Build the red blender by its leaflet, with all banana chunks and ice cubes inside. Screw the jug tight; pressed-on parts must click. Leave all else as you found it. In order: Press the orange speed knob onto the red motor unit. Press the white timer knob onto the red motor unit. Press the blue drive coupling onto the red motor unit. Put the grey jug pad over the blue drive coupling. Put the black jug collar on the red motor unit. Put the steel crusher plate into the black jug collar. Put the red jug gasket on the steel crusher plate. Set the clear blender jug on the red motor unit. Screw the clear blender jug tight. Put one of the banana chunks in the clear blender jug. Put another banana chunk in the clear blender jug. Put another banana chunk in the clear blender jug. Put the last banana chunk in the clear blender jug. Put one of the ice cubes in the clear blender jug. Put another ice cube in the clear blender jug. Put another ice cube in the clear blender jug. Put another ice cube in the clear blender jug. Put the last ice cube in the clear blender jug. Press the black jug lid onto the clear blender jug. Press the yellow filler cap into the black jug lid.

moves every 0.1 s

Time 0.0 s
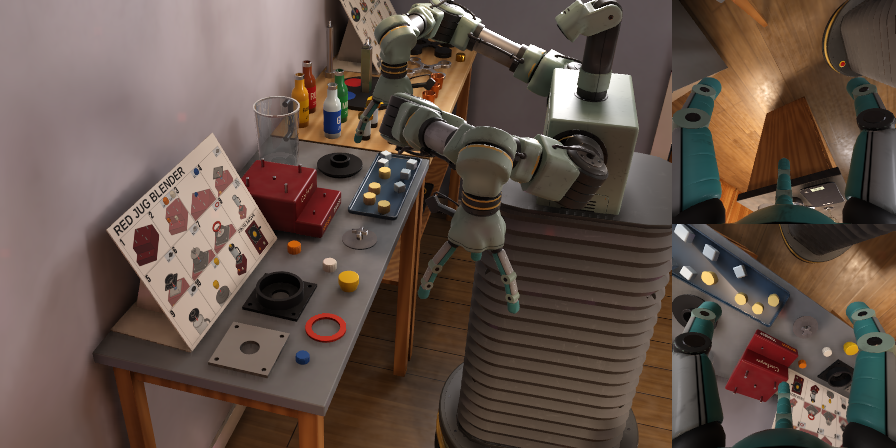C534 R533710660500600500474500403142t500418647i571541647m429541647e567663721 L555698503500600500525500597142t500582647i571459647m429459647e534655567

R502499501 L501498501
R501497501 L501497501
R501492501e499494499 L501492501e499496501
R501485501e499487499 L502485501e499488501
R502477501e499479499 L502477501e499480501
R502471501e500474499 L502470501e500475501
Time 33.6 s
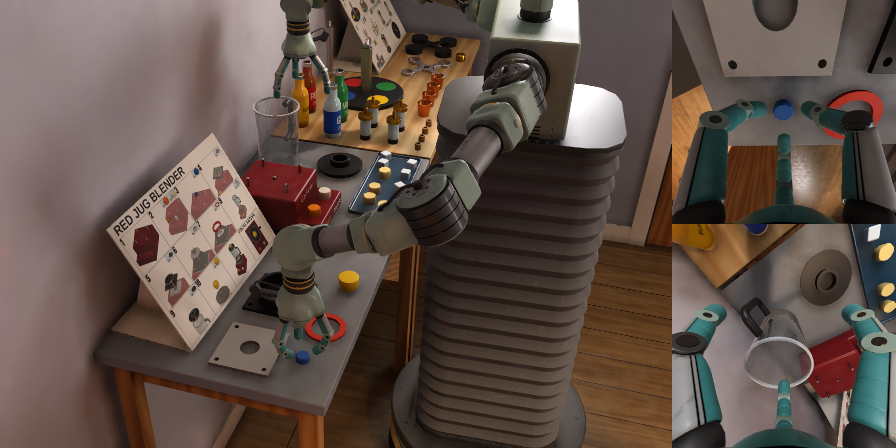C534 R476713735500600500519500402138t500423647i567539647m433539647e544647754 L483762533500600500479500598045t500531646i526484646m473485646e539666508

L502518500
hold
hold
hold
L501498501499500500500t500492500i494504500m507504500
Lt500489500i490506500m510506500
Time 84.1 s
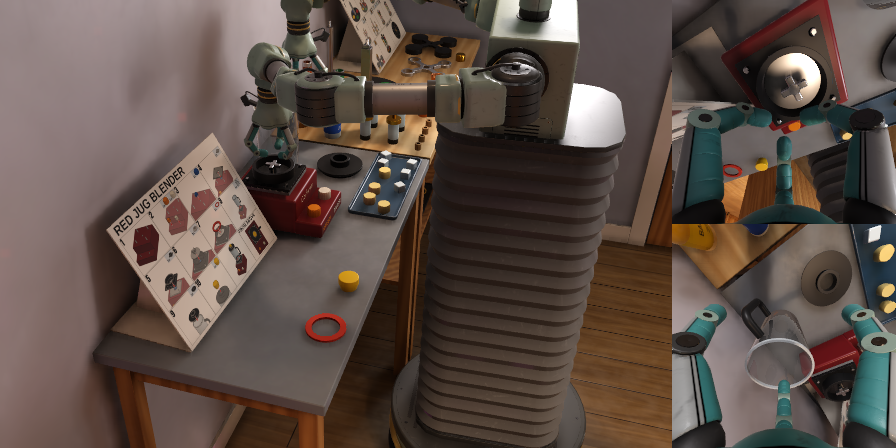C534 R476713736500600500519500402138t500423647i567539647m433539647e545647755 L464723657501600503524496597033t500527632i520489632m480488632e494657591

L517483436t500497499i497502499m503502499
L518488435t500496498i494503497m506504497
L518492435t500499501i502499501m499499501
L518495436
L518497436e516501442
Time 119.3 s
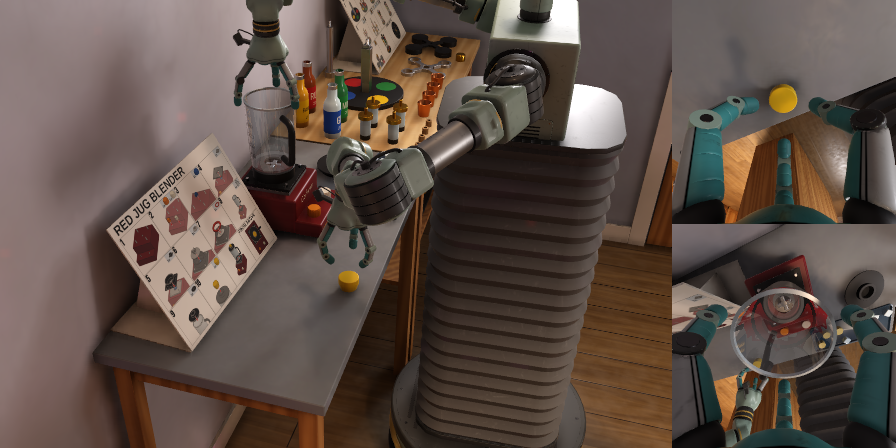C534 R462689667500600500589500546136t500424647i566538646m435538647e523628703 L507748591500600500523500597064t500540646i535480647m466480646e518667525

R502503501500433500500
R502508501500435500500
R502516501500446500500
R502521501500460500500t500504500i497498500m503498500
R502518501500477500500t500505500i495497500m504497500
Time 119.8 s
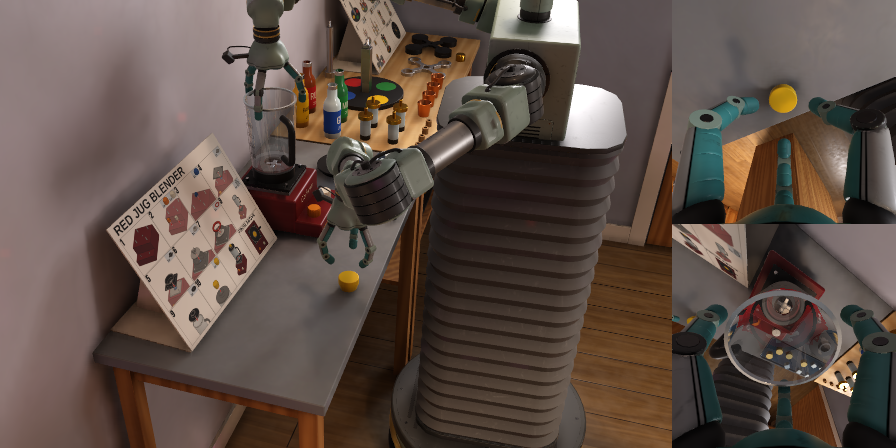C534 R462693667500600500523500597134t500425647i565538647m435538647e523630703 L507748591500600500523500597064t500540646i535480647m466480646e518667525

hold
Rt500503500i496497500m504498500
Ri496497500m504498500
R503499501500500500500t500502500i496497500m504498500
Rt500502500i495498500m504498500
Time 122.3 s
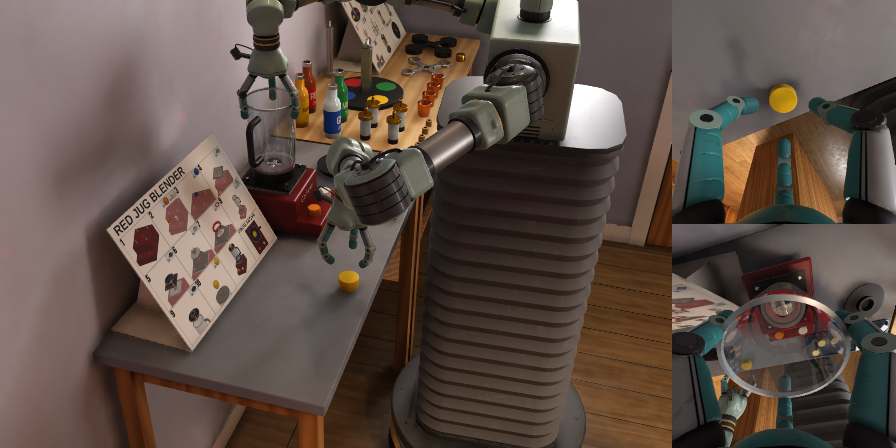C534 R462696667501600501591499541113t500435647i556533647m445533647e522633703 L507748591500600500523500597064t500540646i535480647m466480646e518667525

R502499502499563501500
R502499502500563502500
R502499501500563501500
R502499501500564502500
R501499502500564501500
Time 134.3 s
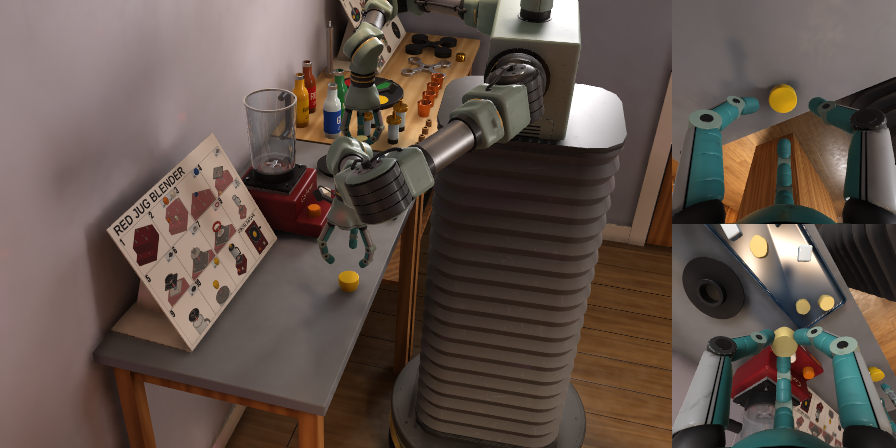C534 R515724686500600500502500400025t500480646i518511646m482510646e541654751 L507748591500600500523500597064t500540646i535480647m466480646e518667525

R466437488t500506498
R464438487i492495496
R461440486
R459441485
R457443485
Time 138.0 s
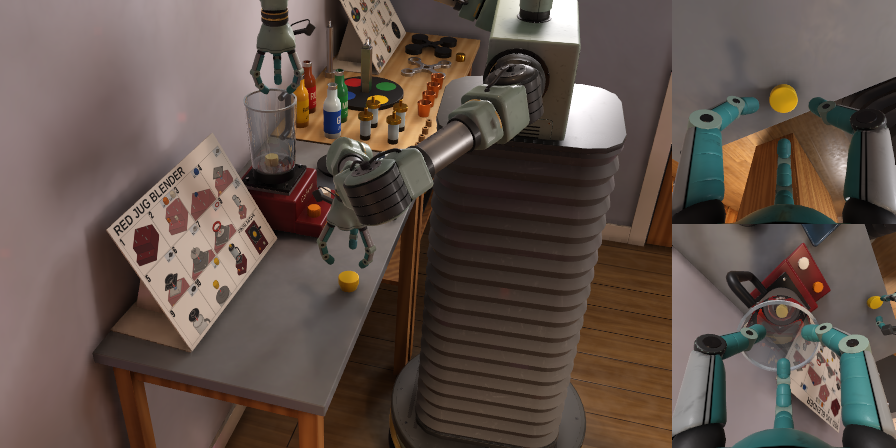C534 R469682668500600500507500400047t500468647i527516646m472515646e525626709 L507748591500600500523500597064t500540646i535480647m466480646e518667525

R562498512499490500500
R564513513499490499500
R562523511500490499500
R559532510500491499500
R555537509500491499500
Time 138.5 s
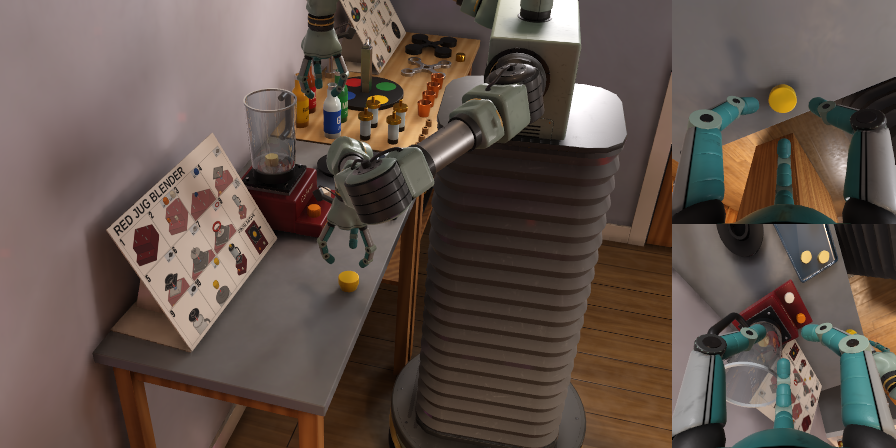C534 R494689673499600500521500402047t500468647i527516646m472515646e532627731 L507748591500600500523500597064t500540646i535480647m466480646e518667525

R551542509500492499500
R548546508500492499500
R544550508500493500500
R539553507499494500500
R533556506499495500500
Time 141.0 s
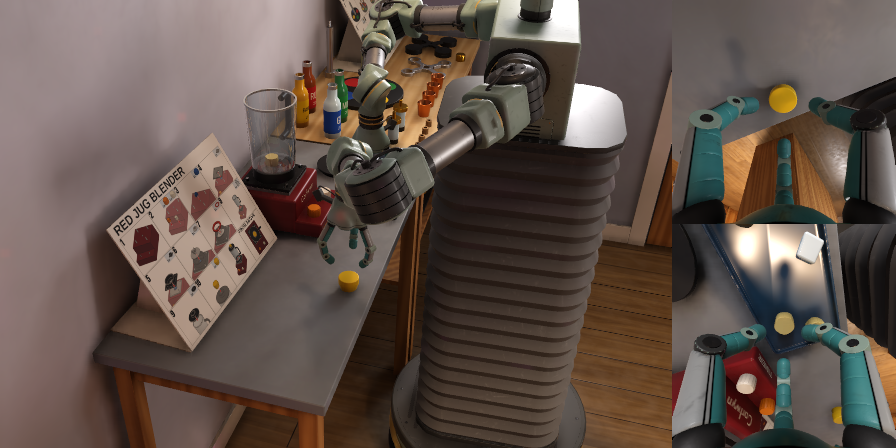C534 R522750677500600500536500407047t500468647i527516646m472515646e537670742 L507748591500600500523500597064t500540646i535480647m466480646e518667525

hold
R501508500
R501518500
R502527500
R502529501
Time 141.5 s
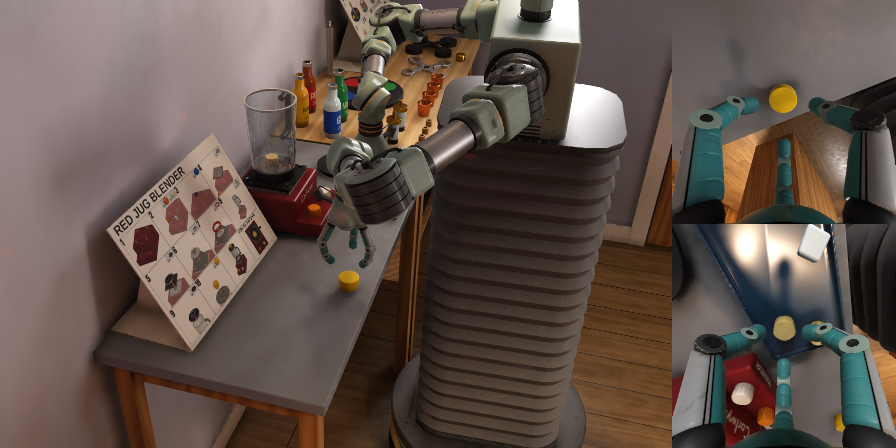C534 R521756677500600500536500407047t500468647i527516646m472515646e537673742 L507748591500600500523500597064t500540646i535480647m466480646e518667525

R502526501
R502521501
R502512500
hold
hold
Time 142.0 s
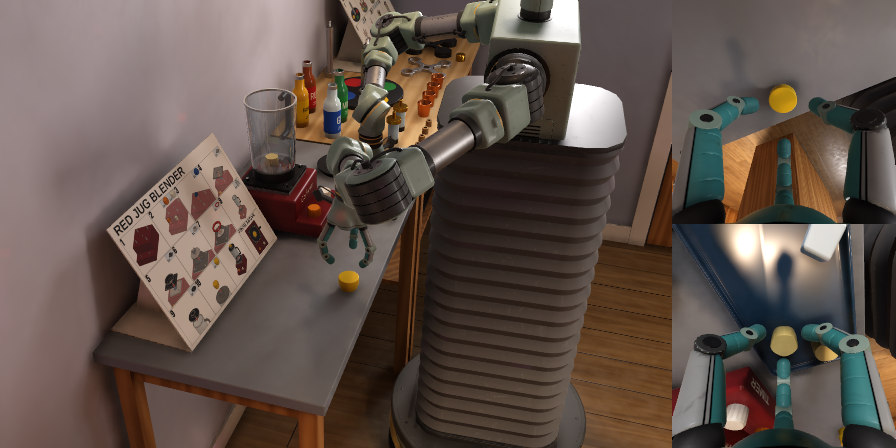C534 R522763677500600500536500407047t500468647i527516646m472515646e538679740 L507748591500600500523500597064t500540646i535480647m466480646e518667525

R501499501t500505500i497498500m503499500
Rt500512500i490494500m510495500
Rt500512500i490494500
Rt500511500i490494500m510494500
Rt500503500i498499500m504498500
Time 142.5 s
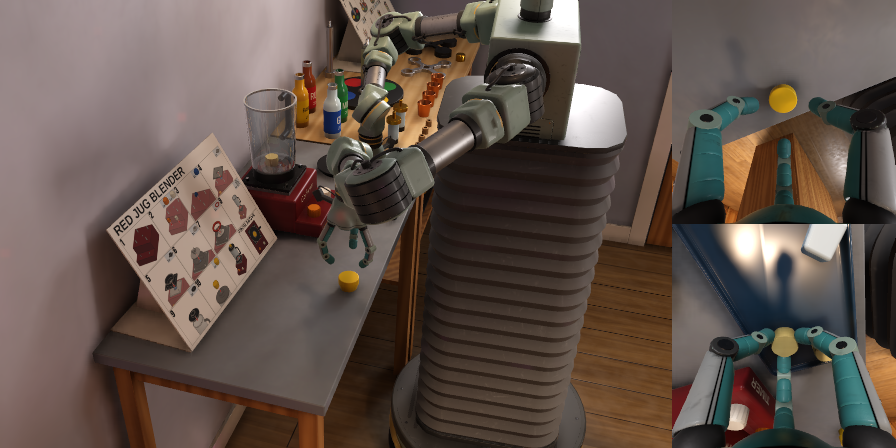C534 R522763677500600500536500407027t500480648i519511648m481511647e538679741 L507748591500600500523500597064t500540646i535480647m466480646e518667525

Rt500503498i497498498m502499499
Rt500507496i491495495m507496496
Rt500509496i488493494m509494495
Ri489493495
Rm509495496
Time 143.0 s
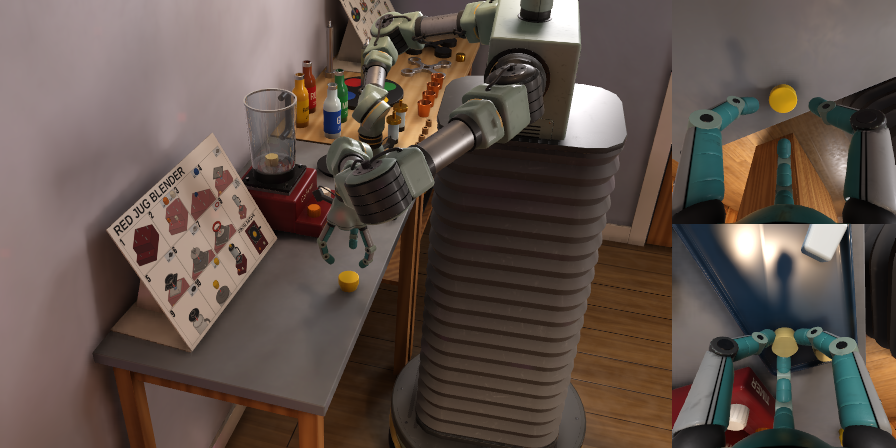C534 R522763677500600500536500407025t500480647i518511646m481510646e538679741 L507748591500600500523500597064t500540646i535480647m466480646e518667525

Ri490494496
hold
hold
R501483500e496487501
R501465500e494475503
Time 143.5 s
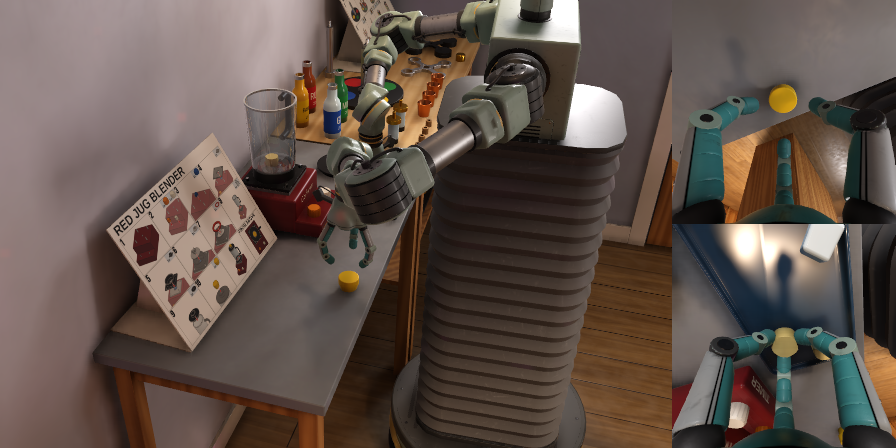C534 R522761677500600500536500407025t500481647i518511647m482511646e538678741 L507748591500600500523500597064t500540646i535480647m466480646e518667525

R499444500e493462506
R498432500e494454507
R494426500i490493495m510495496e495449507
R491424499t500509496i488492494m511494495
R487425498500500500500t500510496i487491493m513493494
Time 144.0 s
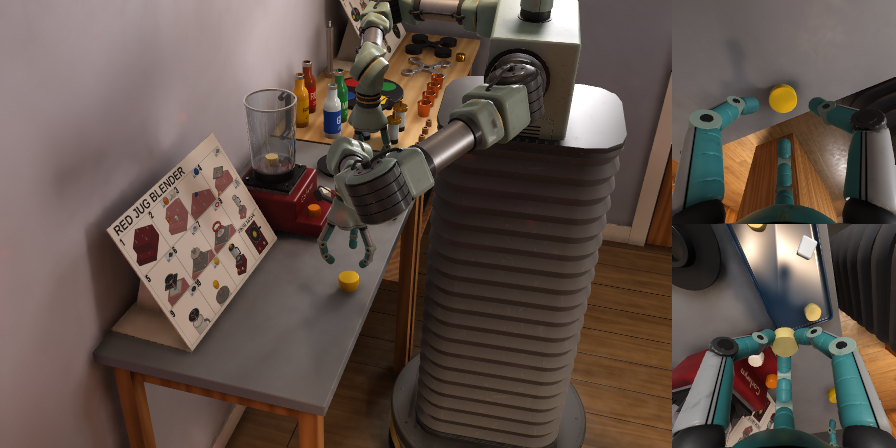C534 R519733677500600500536500407025t500481646i518511647m482511646e535659743 L507748591500600500523500597064t500540646i535480647m466480646e518667525

R483425497t500511495i486491492
R478426496i486491493
R473428495t500510496i488492494m511494495
R467431494t500509496i489493494m510495495
R461434494t500507497i490494496m509495496
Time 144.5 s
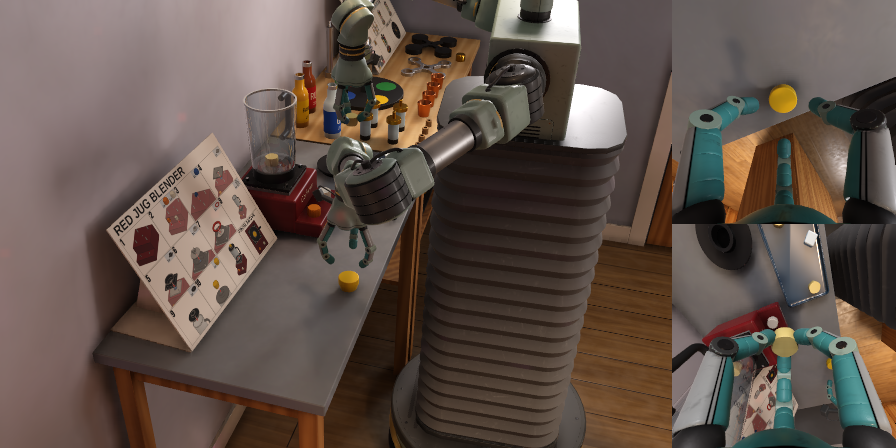C534 R508703675500600500536500407025t500481646i518511646m482511646e535639740 L507748591500600500523500597064t500540646i535480647m466480646e518667525

R455439492
R450444491
R444452490
R440459490
R436472489t500508497i489493495
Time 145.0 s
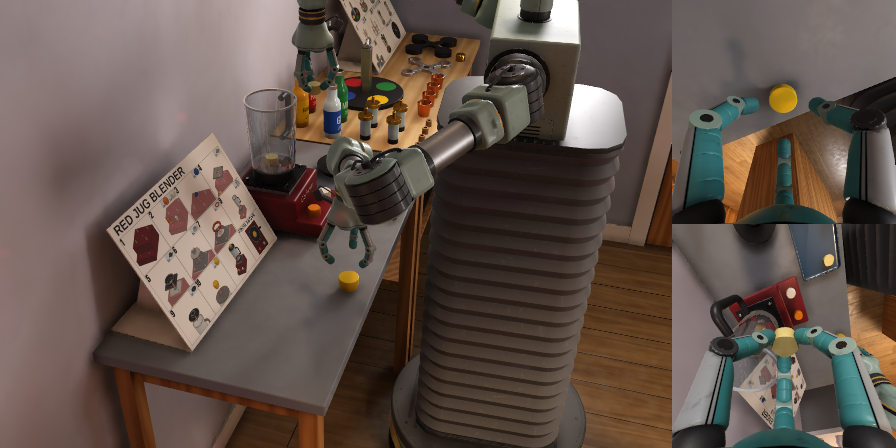C534 R485682670501600500536499407025t500480646i519511647m482511646e531624726 L507748591500600500523500597064t500540646i535480647m466480646e518667525

R435483489t500510496i487492493m511494494
R441503490t500511495i485491492m513493493
R451520492
R468531496i486491493m512493494
R484533499t500509496i488493494m510494495
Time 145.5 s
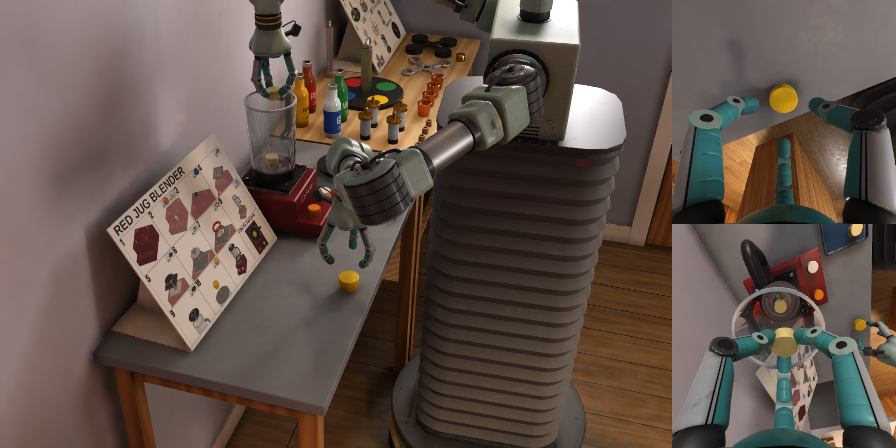C534 R463686666501600500536499407025t500481646i518510646m482510646e524628704 L507748591500600500523500597064t500540646i535480647m466480646e518667525

R496525501t500504499i495497498m504497498
R502515502t500499500i501500500m499500500
R503506502t500498500i502501500m499501500
Rt500497500i502501500m498502500
Rt500496500i503502500m497502500
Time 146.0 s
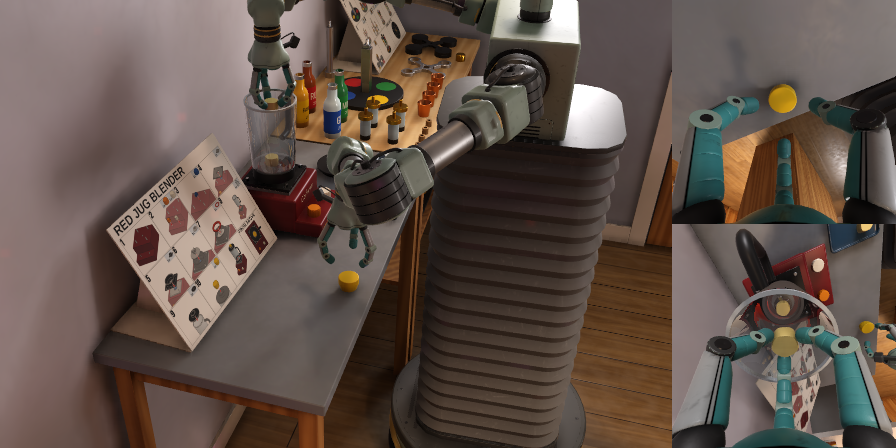C534 R462691666500600500536500407030t500477647i521512647m480512646e523632704 L507748591500600500523500597064t500540646i535480647m466480646e518667525

Rt500493500i505503500m494503500
Rm496502501
hold
Rm499501500
hold
R503498502
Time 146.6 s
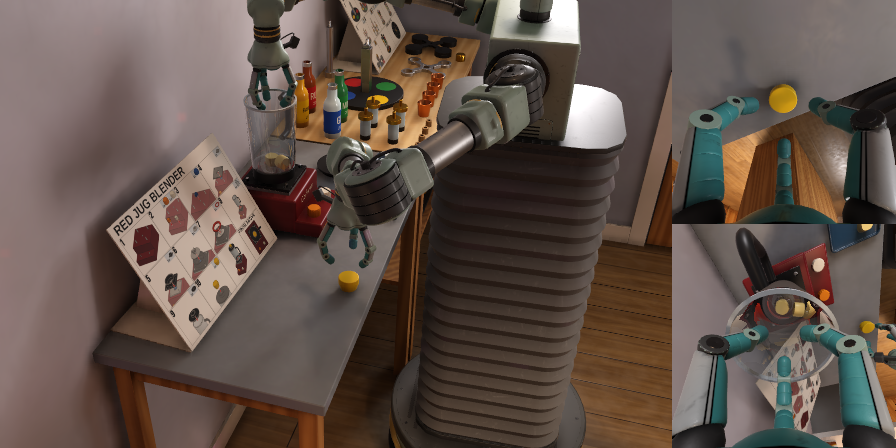C534 R462692666500600500536500407042t500471647i525514647m476514646e523632704 L507748591500600500523500597064t500540646i535480647m466480646e518667525

hold
hold
R503499501
hold
hold
R505485501t500497500i502501500m497501500
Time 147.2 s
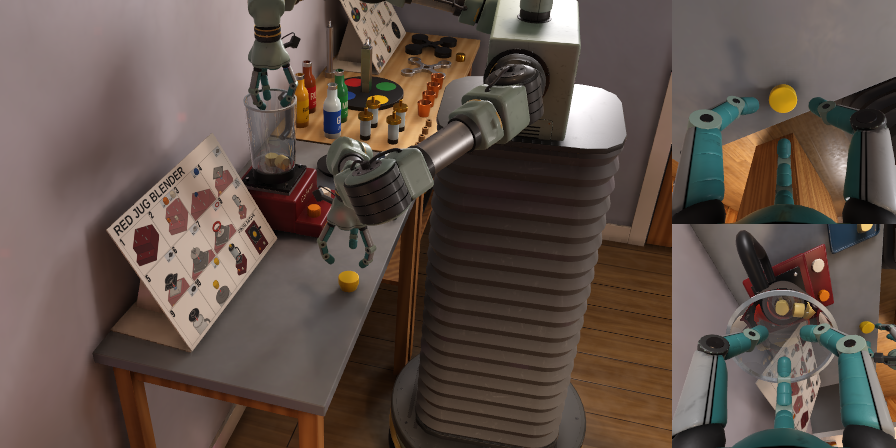C534 R462691667500600500536500407042t500471647i526515647m475515646e523632705 L507748591500600500523500597064t500540646i535480647m466480646e518667525

R511473501
R527468501t500498500
R545477501
R559490502
R565502502
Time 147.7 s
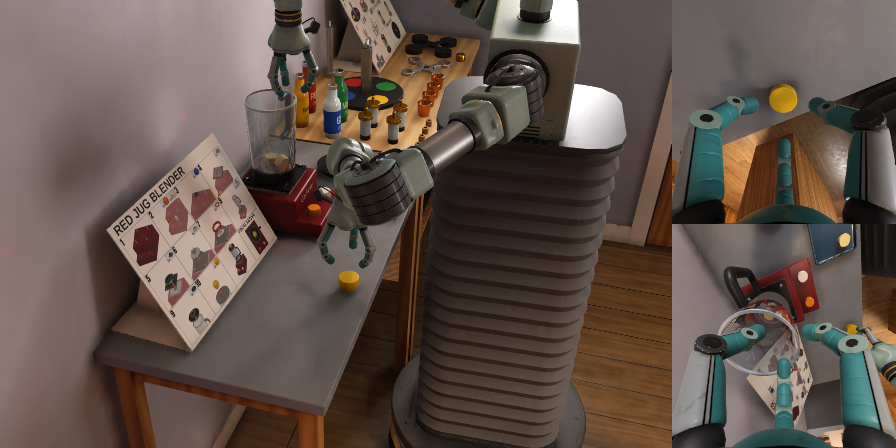C534 R477683667499600500536500407047t500468647i527516647m472516646e527624715 L507748591500600500523500597064t500540646i535480647m466480646e518667525

R567512502
R565520501
R563527501
R561533501
R558538501
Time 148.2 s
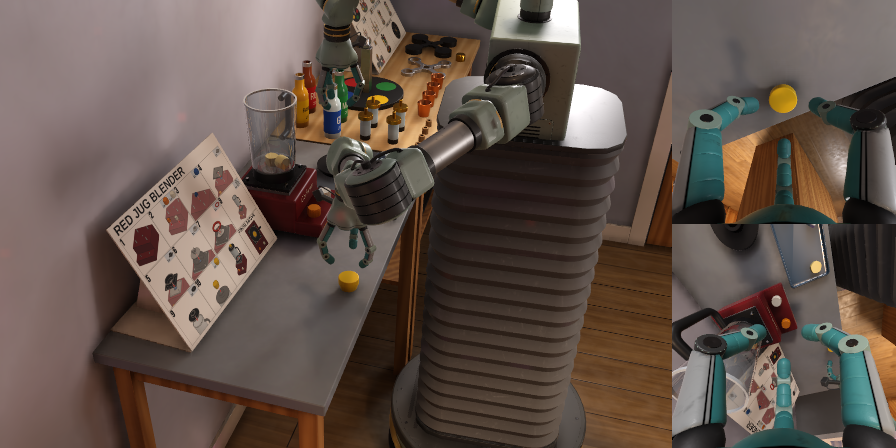C534 R503693667499600500536500407047t500468647i527516647m472516646e532628730 L507748591500600500523500597064t500540646i535480647m466480646e518667525

R554542502
R549546502
R545550502
R540554501
R535557500
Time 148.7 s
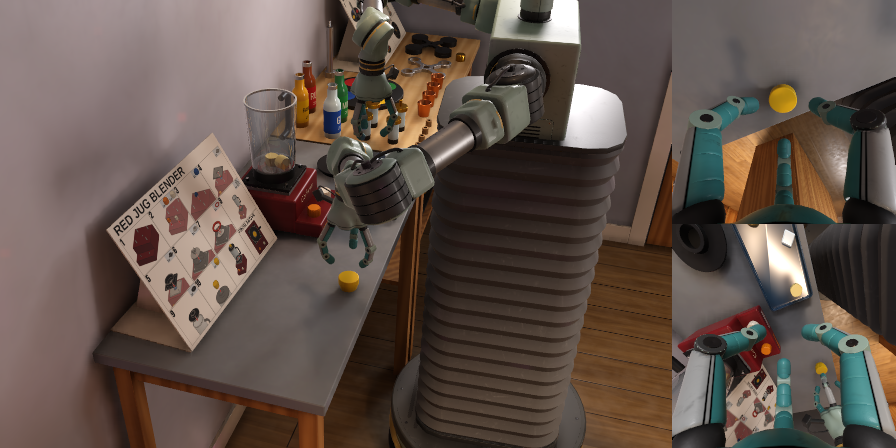C534 R522714667500600500536500407047t500468647i527516647m472516646e531642736 L507748591500600500523500597064t500540646i535480647m466480646e518667525

R529560500
R524562501
R518561501
R513558501
R508549501
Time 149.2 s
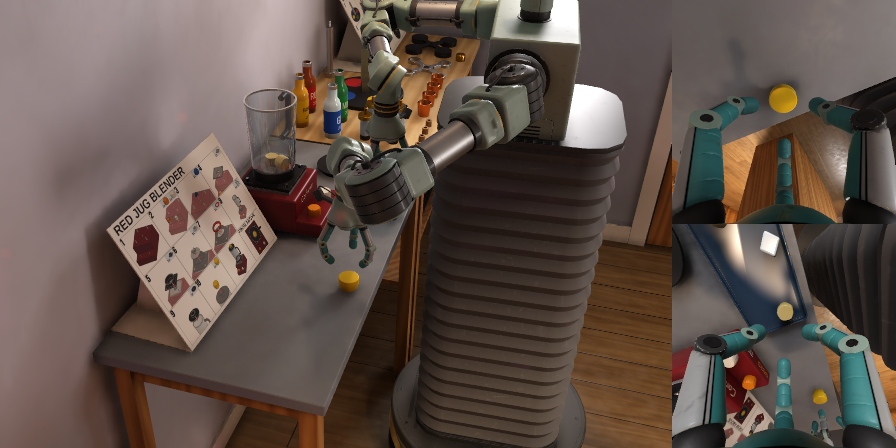C534 R530740667500600500536500407047t500468647i527516647m472516646e531662735 L507748591500600500523500597064t500540646i535480647m466480646e518667525

R505540501
R503528501
R502519501
R501510501
hold
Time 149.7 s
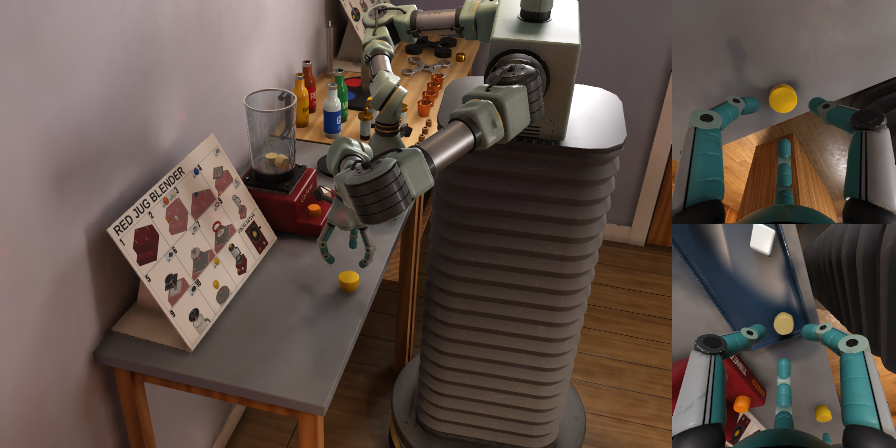C534 R531750667500600500536500407047t500468647i527516647m472516646e532671735 L507748591500600500523500597064t500540646i535480647m466480646e518667525

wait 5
R500499500
hold
hold
hold
R502508500
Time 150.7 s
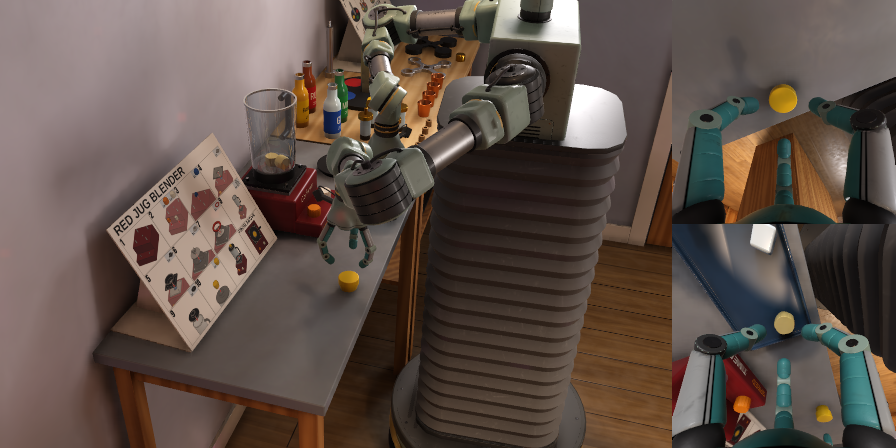C534 R530751667500600500536500407047t500468647i527516647m472516646e532672735 L507748591500600500523500597064t500540646i535480647m466480646e518667525

R502518500
R502527500e502516495
R501528501
R501525501
R501519501
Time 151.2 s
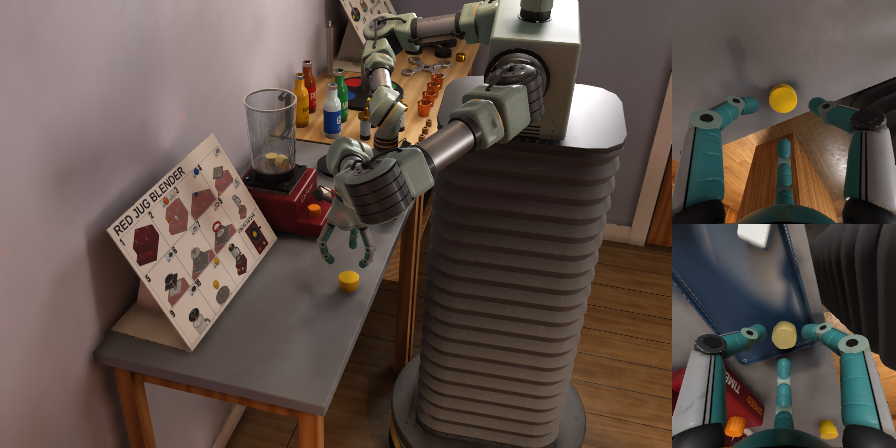C534 R530761667500600500536500407047t500468647i527516647m472516646e533677733 L507748591500600500523500597064t500540646i535480647m466480646e518667525

R502512501
hold
hold
Rt500505500i496498500m503498500
Rt500513500i489494500m510494500
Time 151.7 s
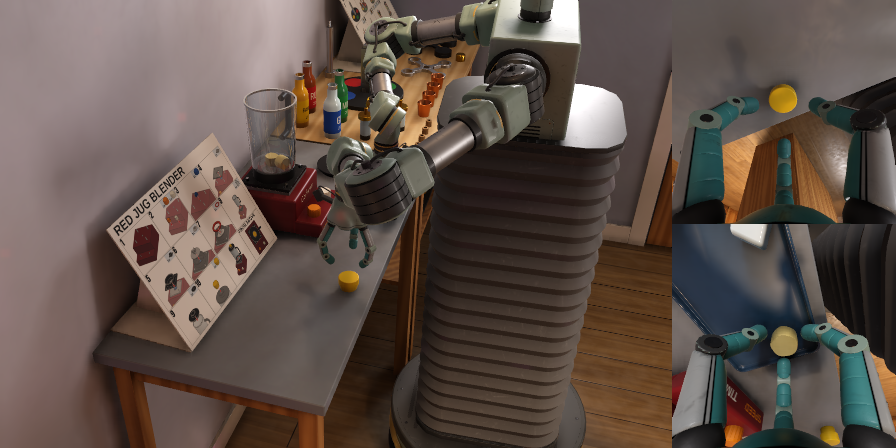C534 R530764667500600500536500407043t500471647i526515647m474515646e534680733 L507748591500600500523500597064t500540646i535480647m466480646e518667525

Ri489494500
Rt500511499i489494499m510494500
Rt500503500i497498499m504498500
R501499500t500504498i494496497m505498498
Rt500508496i489493494m510495495
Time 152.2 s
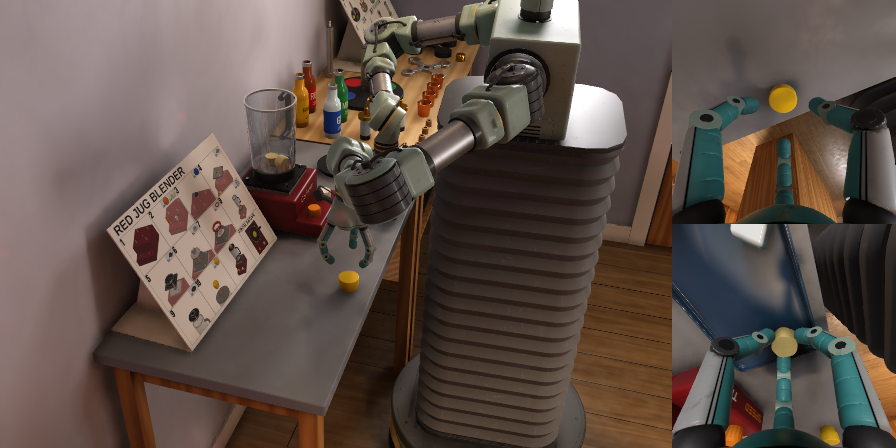C534 R530763667500600500536500407026t500480647i519511647m481511647e534680733 L507748591500600500523500597064t500540646i535480647m466480646e518667525

Rt500510495i487492493m512493493
hold
hold
Rm511494495
Ri488493494
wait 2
R501484501
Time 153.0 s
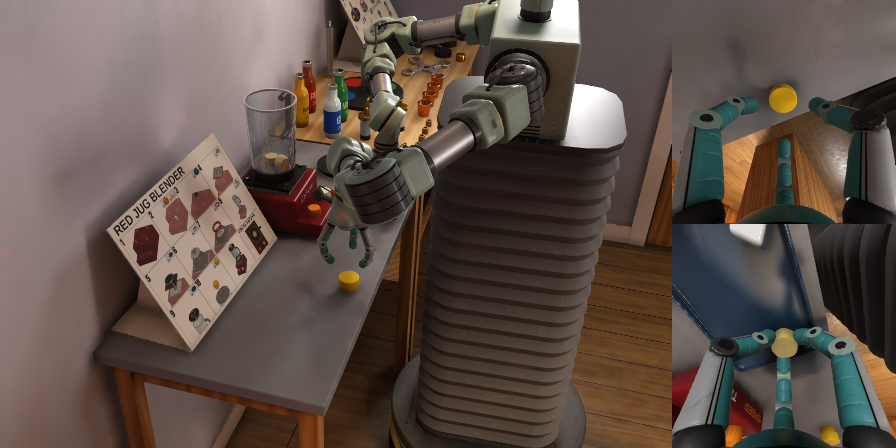C534 R530763667500600500536500407025t500481646i518510647m481510646e534680733 L507748591500600500523500597064t500540646i535480647m466480646e518667525

R500468501
R496448500
R491437500
R485431500
R479431501t500510495i487492493m513493494e494447503
